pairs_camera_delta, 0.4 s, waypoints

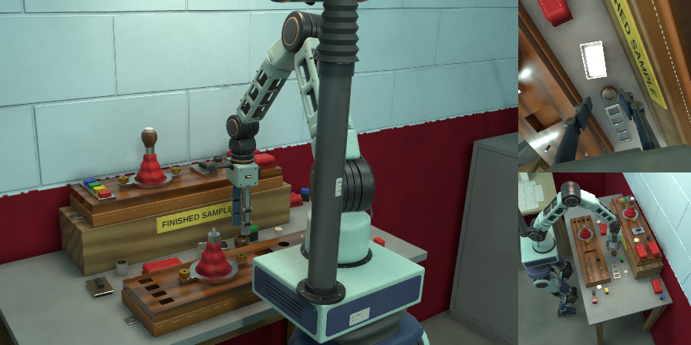R -51 142 1652, -3 95 31, -38 -29 88, 59. Base. Camera 751, 3 -95 -32

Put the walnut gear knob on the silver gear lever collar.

position x=+2 y=+12 z=+15 rotation rx=+0.6 ry=-2.5 rz=-0.5 | base forward=+0 left=+0 turn_left=+0.0
